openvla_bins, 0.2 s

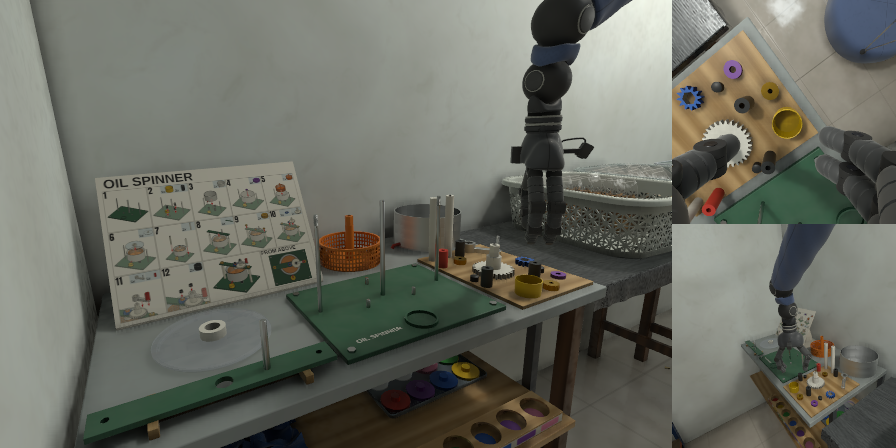R 382 4 744, 5 97 25, -23 25 -94, 76, tips 0 -55 177, 15 43 178, -15 43 178. Base. Camera 353, -4 -97 -25

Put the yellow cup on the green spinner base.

129 158 136 128 128 128 107 128 134 128 128 125 128 128 125 128 128 128 128
